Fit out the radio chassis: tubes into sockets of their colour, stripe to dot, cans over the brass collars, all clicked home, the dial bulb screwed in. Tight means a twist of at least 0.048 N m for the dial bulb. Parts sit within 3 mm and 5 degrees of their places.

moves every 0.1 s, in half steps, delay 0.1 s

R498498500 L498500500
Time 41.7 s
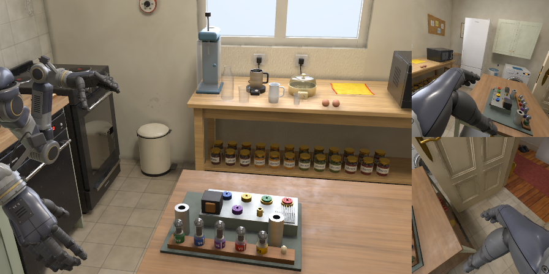C525 R431629414538580546547526416096t515488623i521606624m504606625r487607622l472604602e348621369 L411609571557555439418538457096t515512623i521394624m504394625r487393622l472396602e345668590

R498496500 L498496500
R498486502e500488500 L498486502e500486500
R498472502e500474500 L498472502e500474498
R498462500e500462500 L496462500e500464498
R496454500e502456500 L496454500e501456506
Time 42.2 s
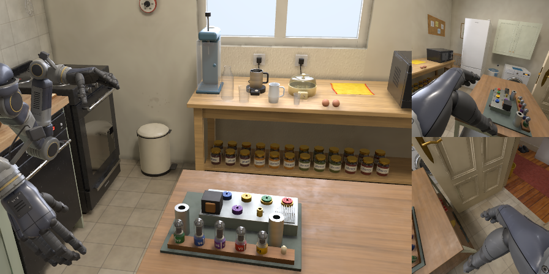C525 R431624414538580546547526416096t515488623i521606624m504606625r487607622l472604602e348618369 L412604571557555439418538457096t515512623i521394624m504394625r487393622l472396602e346665591

R498446500e504452498 L498446502e504448515
R498452502e504456500 L498452502e503454506
R498460502e500460500 L498460500e500460498
R498460500e500462500 L498462500e498462496
R498458500e500460500 L498460500e500462498
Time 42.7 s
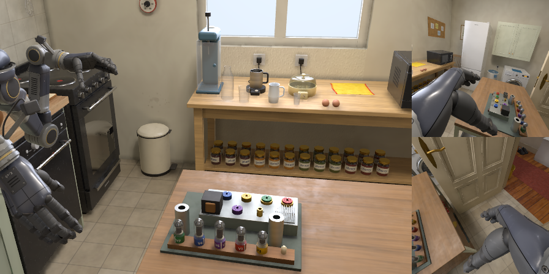C525 R431612414538580546547526416096t515488623i521606624m504606625r487607622l472604602e349606369 L412592571557555439418538457096t515512623i521394624m504394625r487393622l472396602e346652593

R498460500e500460500 L496460502e500462498
R496460502e500462500 L496460502e500462498
R496458502e500460500 L498458502e500460500
R498458500e500460500 L498458500e500460500
R498458500e500460500 L498458500e500460500
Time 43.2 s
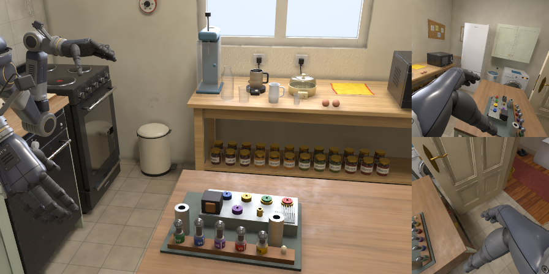C525 R431600414538580546547526416096t515488623i521606624m504606625r487607622l472604602e349594369 L411580571557555439418538457096t515512623i521394624m504394625r487393622l472396602e346641593

R498458500e500460500 L498458500e500460500
R498462500e498462500 L498462500e499464494
R498472500e496468502 L496474502e496474481
R498486502e496484502 L496486502e498488486
Le500496498
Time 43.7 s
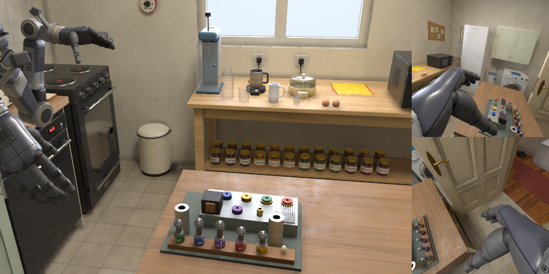C525 R431591414538580546547526416096t515488623i521606624m504606625r487607622l472604602e348584369 L411571571557555439418538457096t515512623i521394624m504394625r487393622l472396602e345631591

hold
hold
hold
R496498500
B503502501
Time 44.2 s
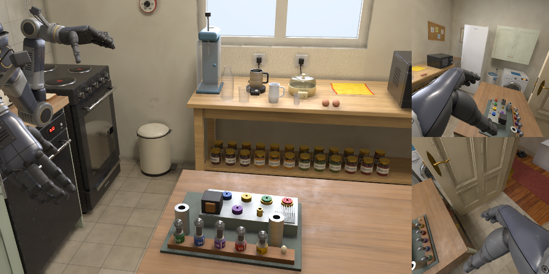C525 R431591414538580546547526416096t515488623i521606624m504606625r487607622l472604602e348583369 L412571571557555439418538457096t515512623i521394624m504394625r487393622l472396602e345630590

B510506504
B520512508
B530518512
B538524516
B544528518
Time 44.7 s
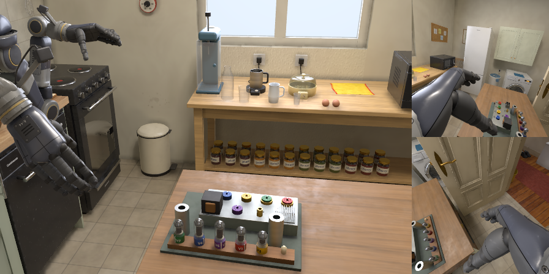C525 R442591423537580548550526417096t515488623i521606624m504606625r487607622l472604602e359583375 L418570578559555441419539455096t515512623i521394624m504394625r487393622l472396602e351630596

B549531520
B553533522
B554534523
B553534522
B550532521
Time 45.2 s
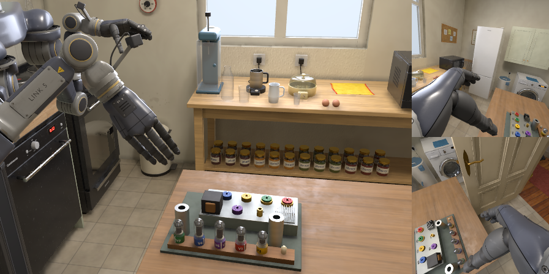C525 R478591452533580550556526422096t515488623i521606624m504606625r487607622l472604602e396583396 L441571605564555446423538448096t515512623i521394624m504394625r487393622l472396602e371630616

B546529519
B541525517
B534521514
B525515510
B515509506
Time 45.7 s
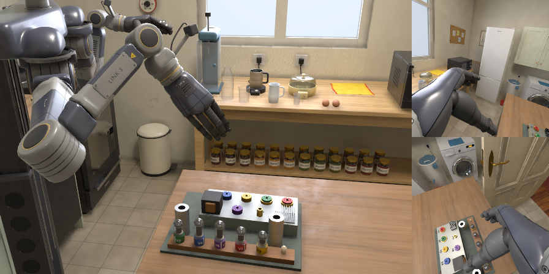C525 R504591478529580552561526425096t515488623i521606624m504606625r487607622l472604602e427583417 L457571629567555450427538443096t515512623i521394624m504394625r487393622l472396602e387630635

B506504503
hold
hold
hold
hold
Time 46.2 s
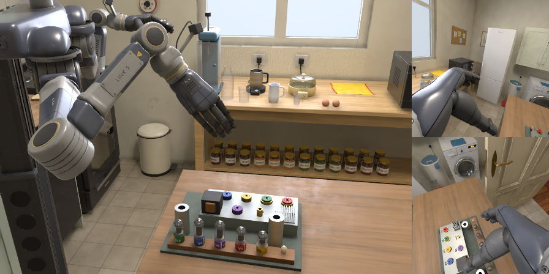C525 R505591480529580552562526426096t515488623i521606624m504606625r487607622l472604602e432583421 L457570630568555451427538443096t515512623i521394624m504394625r487393622l472396602e389630638

hold
hold
hold
hold
L494498497
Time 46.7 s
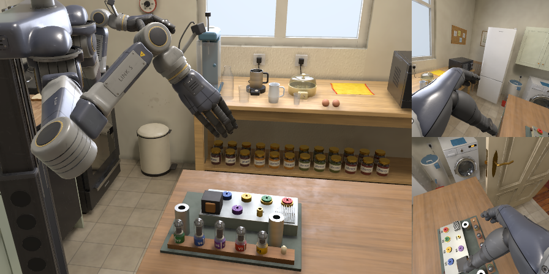C525 R506591480529580552562526426096t515488623i521606624m504606625r487607622l472604602e432583421 L458571630567555450427538443096t515512623i521394624m504394625r487393622l472396602e389630638

hold
Ri499500500m500493500r500499500
Ri497500500m500467494r500480501l501492504
Ri495500500m501444473r501448487l503463506
Ri495500500m502448456r502437457l507439486
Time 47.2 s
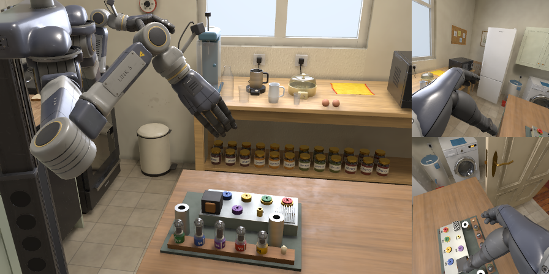C525 R506591480529580552562526426092t515488623i519606624m504585623r487595623l472600605e432583421 L458571630567555450427538443096t515512623i521394624m504394625r487393622l472396602e389630638

Rm501471460r502457447l507445457
Rr502485460l504473453
Rm501497492r501498486l501496471
Rm501500494r500500498l500500493
Rr500500497l500500497
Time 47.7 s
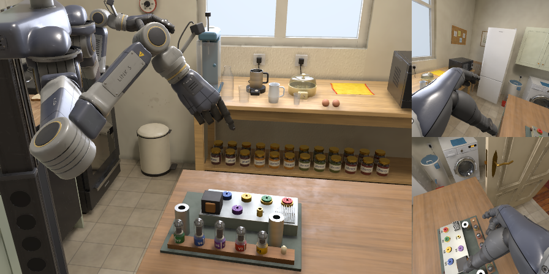C525 R506591480529580552562526426071t515488623i515605624m506543578r490540570l479539562e432583421 L458571630567555450427538443096t515512623i521394624m504394625r487393622l472396602e389630638

R498502500498496498500t500505502i500490502l500500498
R498510500493486493500t500512502i500483502
R500518498487476489500t500511501i500484501
R500522496486470484500t500512500i500489500
R500522498486470484500t500509500i500489500
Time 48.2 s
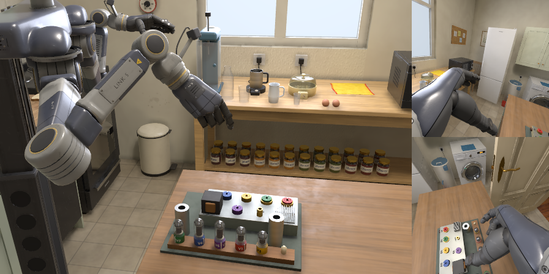C525 R506594480527582551573517433052t515499625i515589626m507544574r490540567l479539560e429587421 L458571630567555450427538443096t515512623i521394624m504394625r487393622l472396602e389630638

R500522498486470484500t500511500i500495500
R500522498486470484500t500512500i500496500e463528504
R500522498485470486500t500501500i500499500e464526502
R500522498485470486500t500513499i501482498m500499499r500500498l500500498e467528506
R500522498486472484500t500501500i500497500m500499500r500500499l501500500e467528508
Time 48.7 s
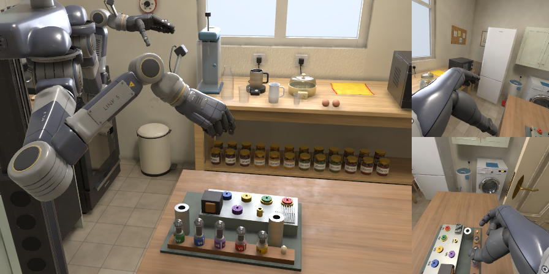C525 R507601479524585546590498457036t515511625i515581626m507544574r490540567l479539560e419596421 L458571630567555450427538443096t515512623i521394624m504394625r487393622l472396602e389630638

R500522496486472484500t500503500
R500522498486470484500r500500501l500500501
R500522498485470486500
R500522498485470486500
R500522498486470484500
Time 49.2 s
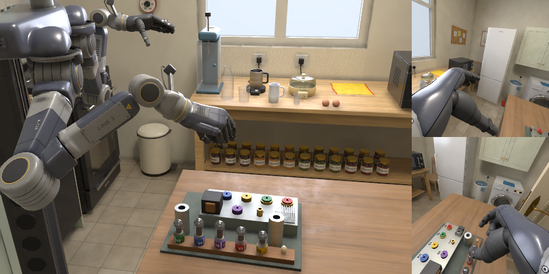C525 R508607478524588541597481485030t515515625i515578626m507543574r490540566l479539560e411603424 L458571630567555450427538443096t515512623i521394624m504394625r487393622l472396602e389630638

R500522498486470484500
R500522498485470486500e483508504
R500522498485470486500e484506502
R500522498486470484500
R500522498486470484500
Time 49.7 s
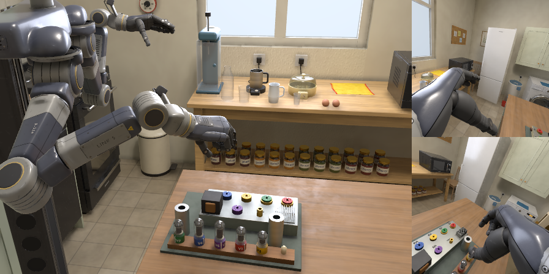C525 R509614478525590536593467517030t515515625i515578626m507543574r490540566l478539560e406607426 L458571630567555450427538443096t515512623i521394624m504394625r487393622l472396602e389630638

R498522498485470486500
R500522498485470486500
R500524498486470484500
R500524498484470484500
R498522498484470484500
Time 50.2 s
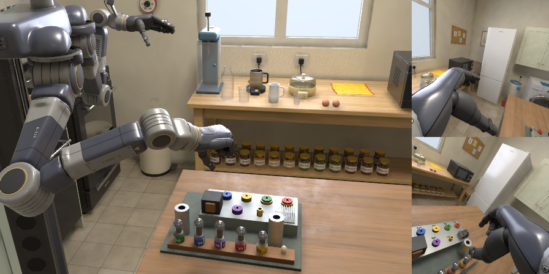C525 R509621477528591531579460547030t515515625i515578626m507543574r490540566l478539560e405611429 L458571630567555450427538443096t515512623i521394624m504394625r487393622l472396602e389630638

R498522498486470484500
R500522498485470486500
R500522498485470486500e516500500
R500524498486470484500
R500524498484470484500
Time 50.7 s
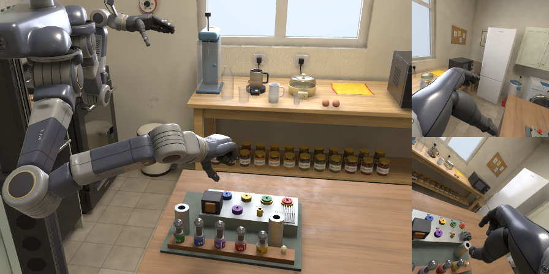C525 R510627476532591527555459572030t515515625i515578626m507543574r490540566l478539560e408613430 L458571630567555450427538443096t515512623i521394624m504394625r487393622l472396602e389630638

R498522498483470486500
R498522498485470486500
R500524496485470486500
R500524498485470486500
R500522498486470484500e521492496
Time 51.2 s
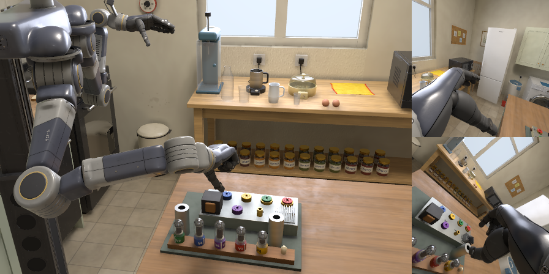C525 R511634475537590524526465590030t515515625i515578626m507543574r490540566l478539560e414614431 L458571630567555450427538443096t515512623i521394624m504394625r487393622l472396602e389630638

R500522498486470484500
R498524496485470486500
R498522496485470486500
R500522498486470484500
R500524498486470484500
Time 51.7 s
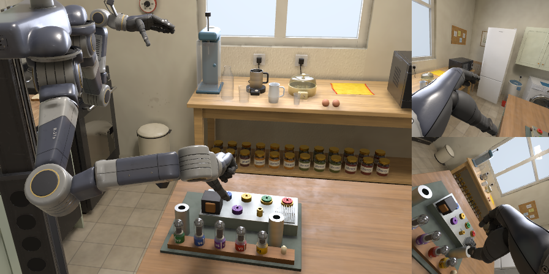C525 R512641475543587524494477597030t515515625i515578626m507543574r490540566l478539560e419613431 L458571630567555450427538443096t515512623i521394624m504394625r487393622l472396602e389630638

R498524498485470486500
R498522496483472486500e521486494
R500522496483472486500
R500522498485470486500
R500520498487472487500
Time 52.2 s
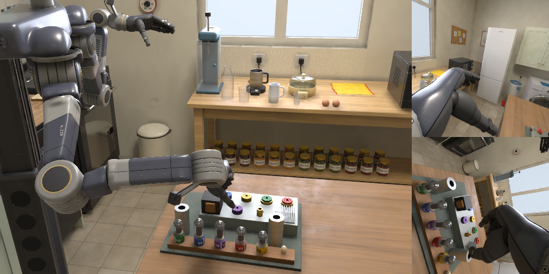C525 R512647474548584524464494593030t515515625i515578626m507543574r490540566l478539560e425611430 L458571630567555450427538443096t515512623i521394624m504394625r487393622l472396602e389630638

R498512500493484491500
hold
hold
R498498500
hold
R502502500500502500500
